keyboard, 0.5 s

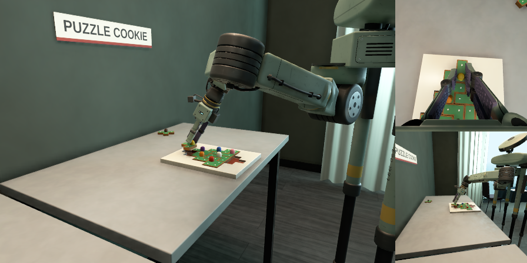R -22 263 980, -44 87 23, 46 0 89, 17. Base. Camera 336, 0 24 97, 100 0 0

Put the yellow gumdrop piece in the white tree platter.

> f12 s1 q1 x4
